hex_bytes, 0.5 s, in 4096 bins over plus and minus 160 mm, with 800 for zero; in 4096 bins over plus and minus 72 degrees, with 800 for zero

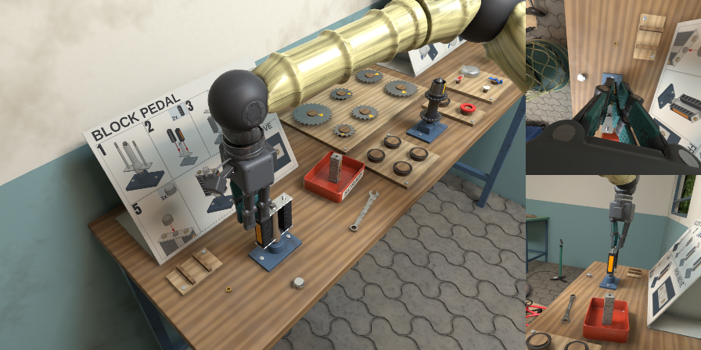R -49 521 486, 1 100 0, -56 0 83, 9. Camera 667, -4 66 75, 100 6 0

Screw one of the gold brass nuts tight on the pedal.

7FA82D8027F87FB962FFF
